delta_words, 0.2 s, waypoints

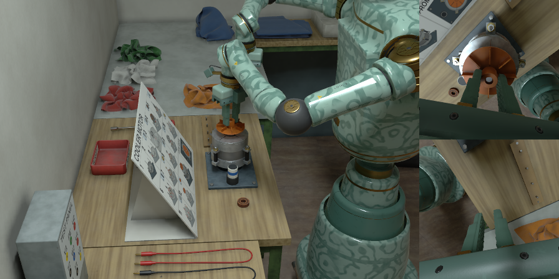R 108 749 1539, 0 100 0, -98 0 21, 16. L 58 772 1341, -1 100 1, 79 1 61, 25. Base. Camera 946, 0 53 85, 100 1 0

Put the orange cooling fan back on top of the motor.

R left 1 down 1 near 1 tipaway 0 L down 14 tipaway 0 close 25 B500500500
